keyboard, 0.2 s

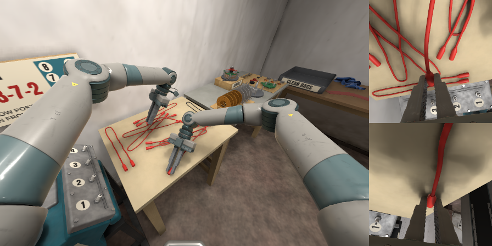R -66 558 311, -38 69 -62, 85 0 -52, 14. L -196 443 539, -44 84 -31, 57 0 -82, 14. Base. Head 0 40. Camera 575, 0 65 76, 100 0 0

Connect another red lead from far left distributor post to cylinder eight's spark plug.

R> d1 r10 w1 i1 x14 L> r6 s1 i1 l1 x14
